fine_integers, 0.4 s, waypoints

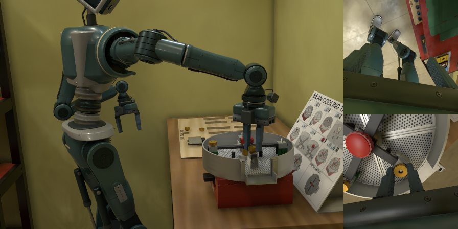R 219 -718 179, -2 1 -100, 33 -95 -1, 25. L 227 156 37, 0 -24 -97, 44 -87 22, 110. Base. Camera -527 -1516 549, 50 83 -24, 85 -52 -5
21876,-71763,17877,-30861,-5166,228,2474,22702,15589,3680,28306,6540,-769,11000,0,0,0

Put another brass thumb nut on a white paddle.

21943,-71805,17871,-29982,9076,245,1416,22716,15591,3672,28306,6540,-770,11000,3,5,0
